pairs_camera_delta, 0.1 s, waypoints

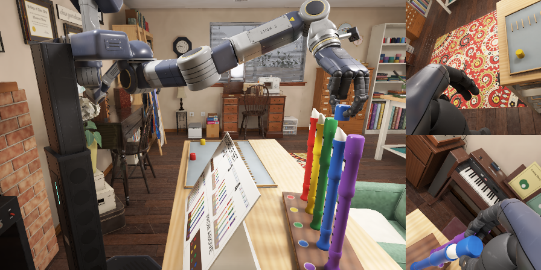R 316 -57 550, 2 96 27, 28 26 -93, 23, tips 15 26 124, 23 63 126, 6 64 125, -10 43 56, -22 42 51. L -298 -250 1428, 0 96 28, -90 13 -42, 50, tips 15 -15 124, 23 -79 126, 7 -79 125, -10 -41 66, -21 -39 59. Base. Camera 496, -1 -96 -29

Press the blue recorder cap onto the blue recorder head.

R: position x=+2 y=+11 z=-4 rotation rx=-0.7 ry=-0.3 rz=-0.3 grip=-14 thumb thumb_x=+3 thumb_y=+23 thumb_z=-7 index index_x=-2 index_y=-14 index_z=-5 middle middle_x=+0 middle_y=-11 middle_z=-4 ring ring_x=+1 ring_y=+0 ring_z=+0 little little_x=+0 little_y=+0 little_z=+0 | L: position x=-1 y=+0 z=+0 rotation rx=+0.0 ry=+0.0 rz=+0.0 grip=-1 thumb thumb_x=+0 thumb_y=+0 thumb_z=+0 index index_x=+1 index_y=-1 index_z=+0 ring ring_x=+0 ring_y=+0 ring_z=-1 little little_x=+0 little_y=-1 little_z=-1 | base forward=+0 left=+0 turn_left=+0.0
